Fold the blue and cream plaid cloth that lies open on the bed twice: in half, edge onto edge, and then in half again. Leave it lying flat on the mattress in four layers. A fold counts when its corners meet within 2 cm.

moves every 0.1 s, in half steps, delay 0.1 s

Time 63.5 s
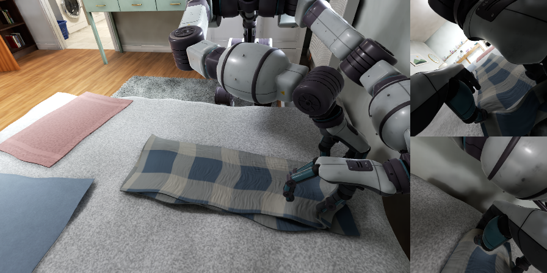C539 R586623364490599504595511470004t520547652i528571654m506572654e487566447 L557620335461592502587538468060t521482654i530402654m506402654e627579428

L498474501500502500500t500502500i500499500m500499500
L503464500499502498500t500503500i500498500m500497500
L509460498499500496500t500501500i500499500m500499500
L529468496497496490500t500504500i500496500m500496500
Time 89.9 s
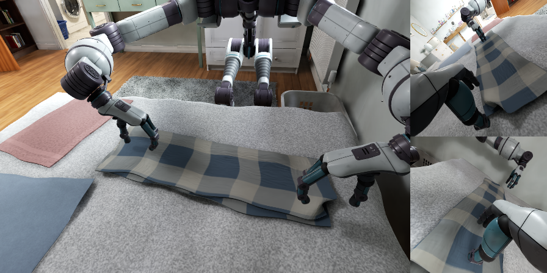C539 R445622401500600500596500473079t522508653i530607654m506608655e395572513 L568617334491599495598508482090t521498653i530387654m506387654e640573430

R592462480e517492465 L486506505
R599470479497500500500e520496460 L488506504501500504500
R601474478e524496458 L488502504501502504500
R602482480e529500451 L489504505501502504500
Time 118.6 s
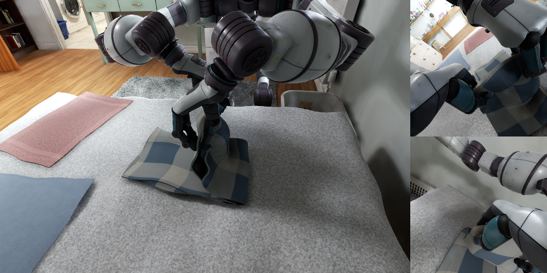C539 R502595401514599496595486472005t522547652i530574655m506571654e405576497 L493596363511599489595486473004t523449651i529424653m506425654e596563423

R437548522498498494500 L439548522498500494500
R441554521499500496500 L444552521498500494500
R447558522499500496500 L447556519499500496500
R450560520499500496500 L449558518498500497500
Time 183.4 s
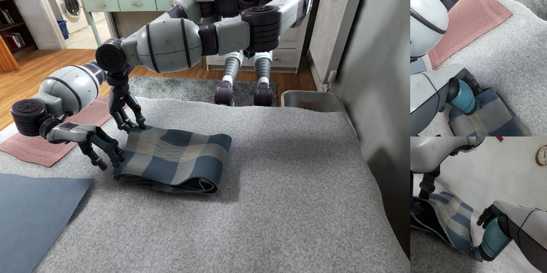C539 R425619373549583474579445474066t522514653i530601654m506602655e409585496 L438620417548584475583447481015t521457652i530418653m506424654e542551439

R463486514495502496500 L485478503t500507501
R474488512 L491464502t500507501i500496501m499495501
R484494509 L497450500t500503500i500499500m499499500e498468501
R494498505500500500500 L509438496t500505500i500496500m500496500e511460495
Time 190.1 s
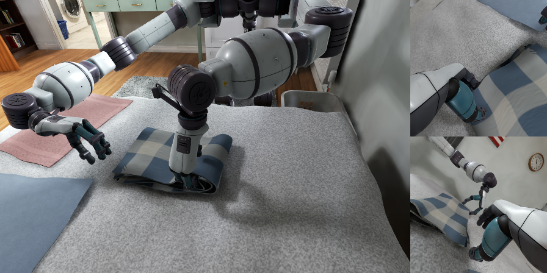C539 R417616376550581470578443474066t522514653i530601654m506602655e408585498 L489620366517586548530449581047t522476653i530409655m506409655e585552424

L498496497t500496500i500506500m500505500
L499498496t500495500i500506500m500505500
L498500494i500506500m500505500
L496500495t500495500i500506500m500505500
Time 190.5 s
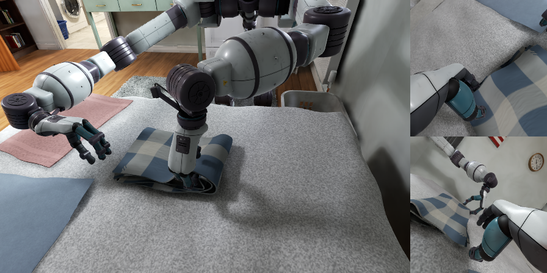C539 R417616376550581470578443474066t522514653i530601654m506602655e408585498 L489620365517586548530449581035t522471653i530416655m506415655e584552424

L498500497i500505500m500505500
L499500496t500494500i500505500m500505500
L498502494i500504500m500505500
L498504494t500494500i500505500m500505500
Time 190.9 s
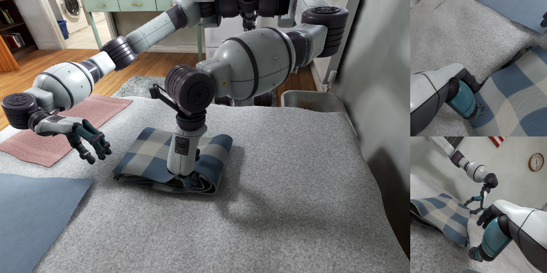C539 R417616376550581470578443474066t522514653i530601654m506602655e408585498 L488620364517586548530449581024t522466653i530423655m506421655e582552424

L498504494i500505500m500505500
L499502496t499495500m500505500
Lt499495500m500503500
L499500498t500495500
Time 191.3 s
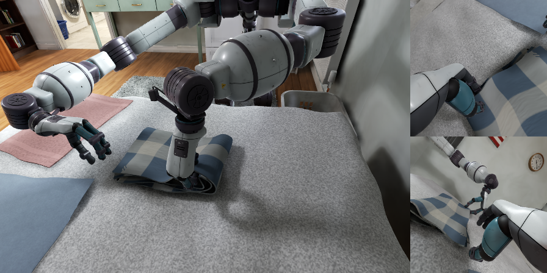C539 R417616376550581470578443474066t522514653i530601654m506602655e408585498 L488620363517586548530449581013t522461653i530428655m506427655e581553424

Lt501494498i500507498m500503499
Lt501488496i500512497m500505498
L500502500t502484494i500514495m500507497
hold
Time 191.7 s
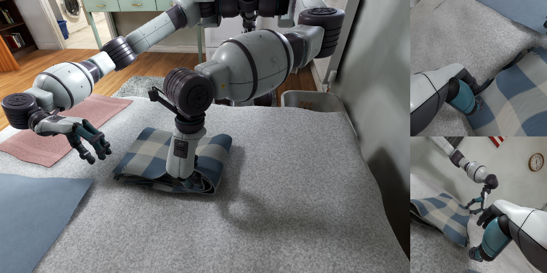C539 R417616376550581470578443474066t522514653i530601654m506602655e408585498 L488620363517586548530449581003t522455652i530433654m506430653e581553424

hold
hold
L502498499
L506498495500498500500
L508498491500496500500
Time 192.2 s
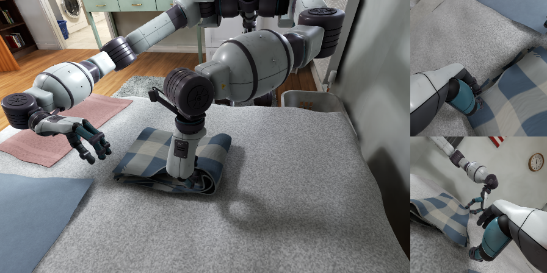C539 R417616376550581470578443474066t522514653i530601654m506602655e408585498 L488620363517586548530449581001t522455652i530434654m506432653e581553424

L512500489500494500500
L512498489500494500500e507492500
L513498488500492500500
L512498489500492500500
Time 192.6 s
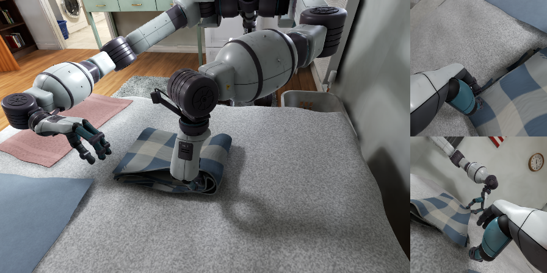C539 R417616376550581470578443474066t522514653i530601654m506602655e408585498 L490620361515586549526449582001t522455652i530434654m506432653e582552424

L510500490500494500500
L507500492
hold
L502500499
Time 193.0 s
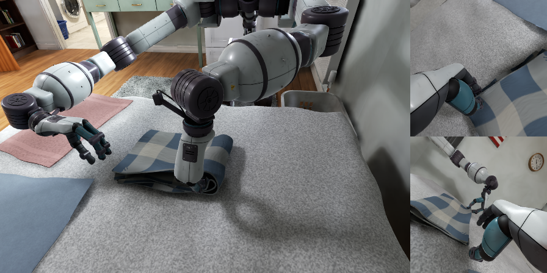C539 R417616376550581470578443474066t522514653i530601654m506602655e408585498 L492620359513586549524449583001t522455652i530434654m506432653e583552424

hold
hold
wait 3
R502502499
R507510500501500502500 L501498502
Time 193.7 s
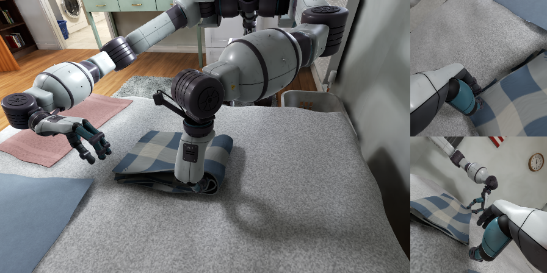C539 R417616376550581470578443474066t522514653i530601654m506602655e408585498 L492620359513586549524449583001t522455652i530434654m506432653e583552424

R516518498502498503500 L504496502
R523524498505496506500 L507494502
R529528496506496508500e504500495 L510494503
R530528497506496508500e502500496 L510492503
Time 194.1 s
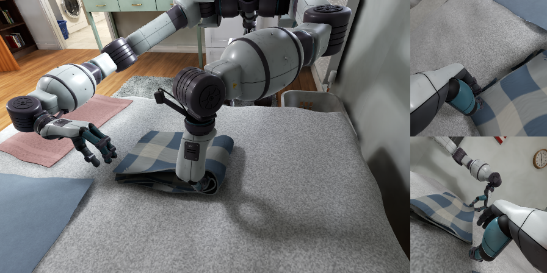C539 R422621376547584474581447474066t522514653i530601654m506602655e409586497 L493619360513586549524449583001t522455652i530434654m506432653e585551424

R530524497506496508500 L508490504
R529520496506496508500 L507492502
R525514497505496506500 L507494502
R518508497 L506496501
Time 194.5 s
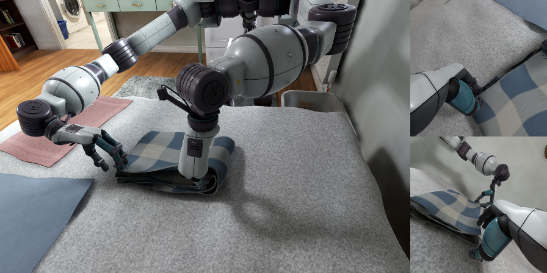C539 R428625375543588479584453474066t522514653i530601654m506602655e410586496 L495617360513586549524449583001t522454652i530434654m506432653e588551423

R510504497501498502500
L500498500
hold
hold
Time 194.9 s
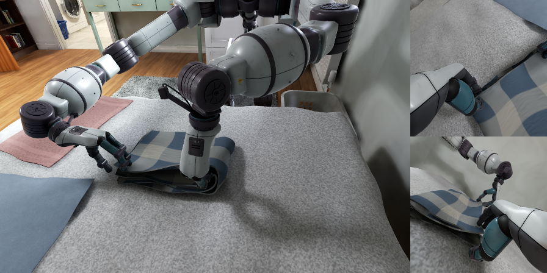C539 R429626375543588480585453475066t522514653i530601654m506602655e410586495 L495617360513586549524449583001t522454652i530434654m506432653e588550423

hold
L500500500
hold
R501500502
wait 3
R505490496
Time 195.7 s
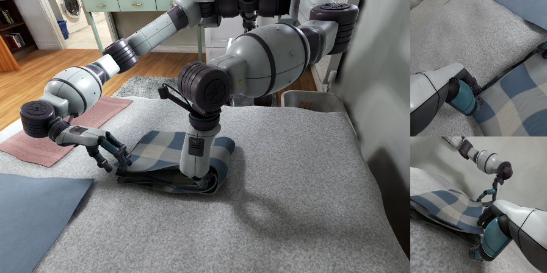C539 R429626375543588480585453475066t522514653i530601654m506602655e410586495 L495617360513586549524449583001t522454652i530434654m506432653e588550423

R510480493
R516474491
R520474490
R523478491
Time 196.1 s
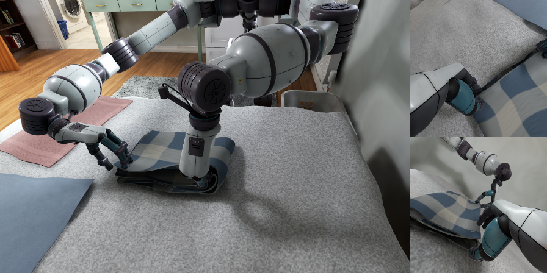C539 R432621374543588480585453475066t522514653i530601654m506602655e410585495 L495617360513586549524449583001t522454652i530434654m506432653e588550423

R525484494
R525492497e495496504
R523496501
R521496502500500497500
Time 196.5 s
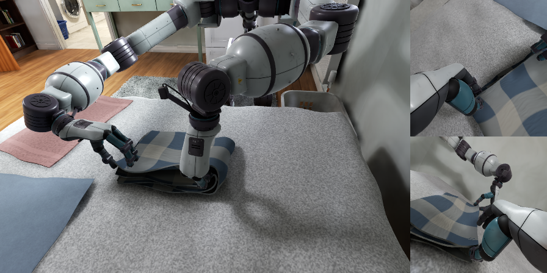C539 R437619373542588480585454475066t522514653i530601654m506602655e409584495 L495617360513586549524449583001t522454652i530434654m506432653e588550423

R522496503
R521496505
R516496505500500500500
R508498504
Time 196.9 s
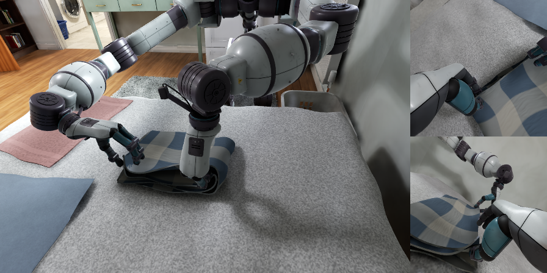C539 R442618374543588480584453474066t522514653i530601654m506602655e409585497 L495617360513586549524449583001t522454652i530434654m506432653e588550423

hold
R500500500
hold
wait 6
R490502500
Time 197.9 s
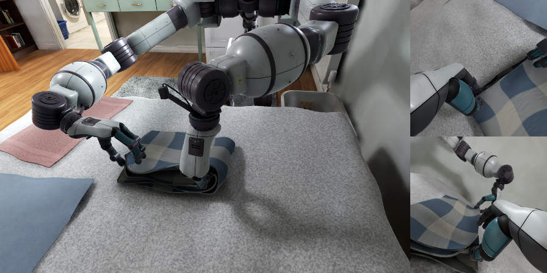C539 R442618374543588480584453475066t522514653i530601654m506602655e409585497 L495617360513586549524449583001t522454652i530434654m506432653e588550423

R480502500499500498500
R472502499498500497500
R468502496498500494500
R464500492498500494500
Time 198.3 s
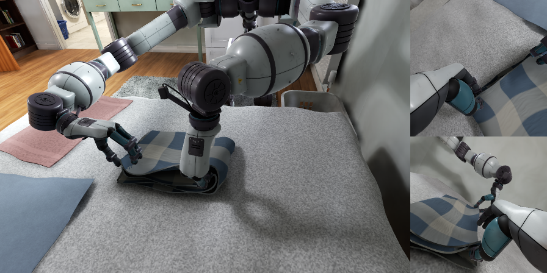C539 R437618374545587479584451475066t522514653i530601654m506602655e410586496 L495617360513586549524449583001t522454652i530434654m506432653e588550423

R465498486498500494500
R473490480498500494500
R482484476498500494500
R500482473499500496500
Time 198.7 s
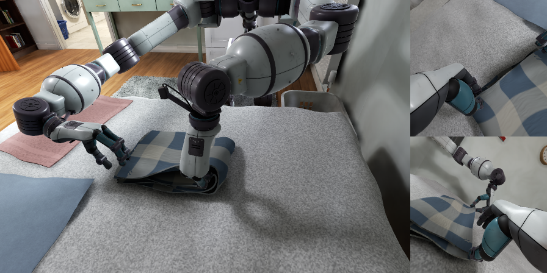C539 R431616370550584478581446476066t522514653i530601654m506602655e415583489 L495617360513586549524449583001t522454652i530434654m506432653e588550423

R514484472499500496500
R525492477e514490482
R533498484
R530508493
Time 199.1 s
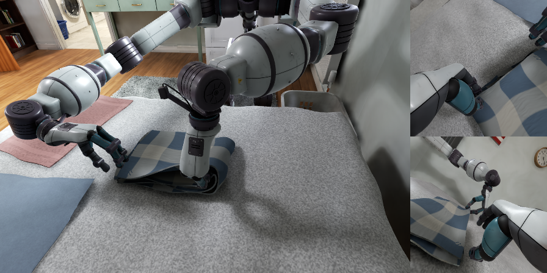C539 R434614365552582477579444477066t522514653i530601654m506602655e418581484 L495617360513586549524449583001t522454652i530434654m506432653e588551423

R526514498
R516516501
R508514504
R504508505
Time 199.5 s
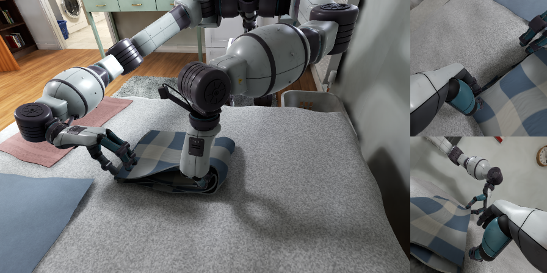C539 R439616365552583478579444476066t522514653i530601654m506602655e418584485 L495617360513586549524449583001t522454652i530434654m506432653e588550423

hold
hold
hold
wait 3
R490498500
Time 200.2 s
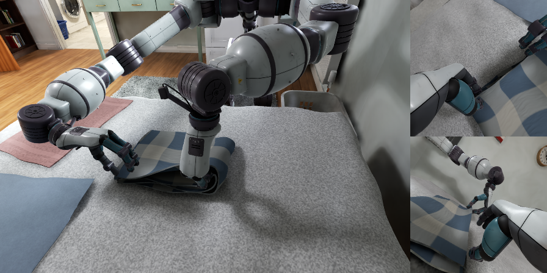C539 R440617365552582477579444476066t522514653i530601654m506602655e418585486 L495617360513586549524449583001t522454652i530434654m506432653e588551423

R480496503
R469496508
R462500513
R460508517 L500498500498500501500
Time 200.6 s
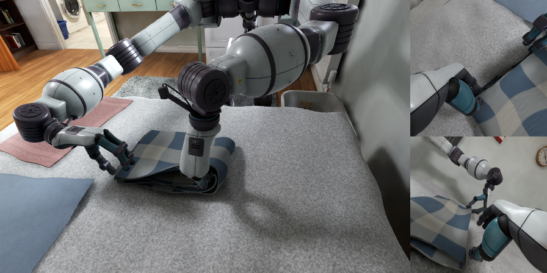C539 R435616366552582477579444476066t522514653i530601654m506602655e417583485 L495617360513586549524449583001t522454652i530434654m506432653e588550423

R465516520501500502500 L501498502500500503500
R473522525 L504496502502500506500
R480524527e481508524 L504496502503500508500
R486526525 L507494502502500509500
